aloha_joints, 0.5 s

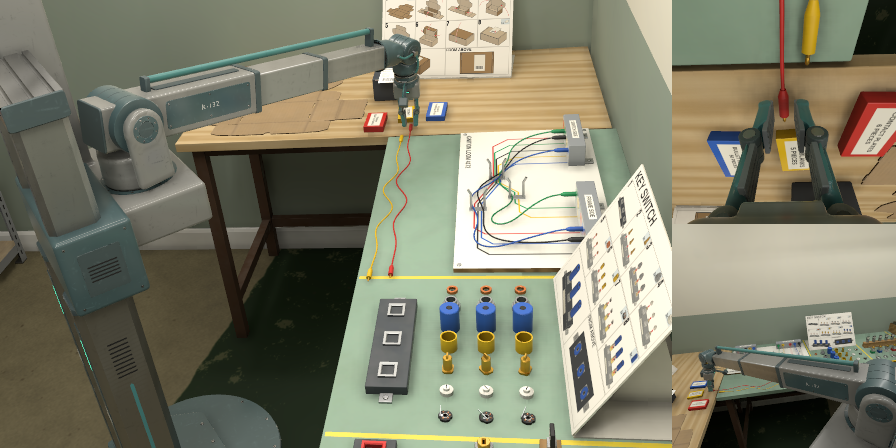R joints -13 81 190 188 6 -74 -40, 879 213 32, 10 13 -99, -78 62 0, 19. Torso joints 698. Base. Camera -263 -1523 1005, 38 76 -53, 85 -51 -12
[-0.225, 1.414, 0.190, 0.188, 0.106, -1.291, -0.694, 0.20, 0.698, 0.000, 0.000, 0.000]

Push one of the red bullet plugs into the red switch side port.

[-0.224, 1.396, 0.192, 0.190, 0.107, -1.278, -0.690, 0.00, 0.698, 0.000, 0.000, 0.000]
